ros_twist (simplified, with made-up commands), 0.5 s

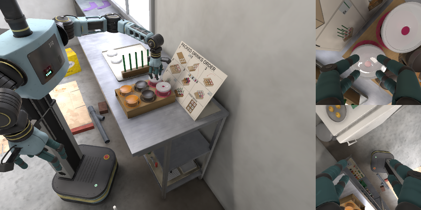R 306 -415 1187, 0 1 -100, -100 -9 0, 84, tips 18 -50 132, 19 50 131, -19 50 131, -19 -50 131. L 532 303 1011, 1 0 -100, -17 -98 -1, 33, tips 19 24 130, 19 -25 131, -19 -26 131, -19 24 130. Base. Camera 673 -648 1698, -9 71 -70, 99 14 1

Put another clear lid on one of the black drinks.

right_twist: {linear: {x: 0.002, y: 0.002, z: 0.000}, angular: {x: 0.00, y: 0.00, z: 0.00}}
right_gripper: {position: 0.084}
right_thumb: {thumb_x: 0.000, thumb_y: 0.000, thumb_z: 0.000}
right_index: {index_x: 0.000, index_y: 0.000, index_z: 0.000}
right_middle: {middle_x: 0.000, middle_y: 0.000, middle_z: 0.000}
right_ring: {ring_x: 0.000, ring_y: 0.000, ring_z: 0.000}
left_twist: {linear: {x: 0.000, y: 0.001, z: 0.036}, angular: {x: 0.00, y: 0.00, z: 0.00}}
left_gripper: {position: 0.035}
left_thumb: {thumb_x: -0.002, thumb_y: 0.002, thumb_z: 0.001}
left_index: {index_x: 0.000, index_y: -0.001, index_z: 0.002}
left_middle: {middle_x: 0.000, middle_y: 0.000, middle_z: 0.002}
left_ring: {ring_x: 0.000, ring_y: 0.000, ring_z: 0.000}
cmd_vel: {linear: {x: 0.000, y: 0.000}, angular: {z: 0.000}}
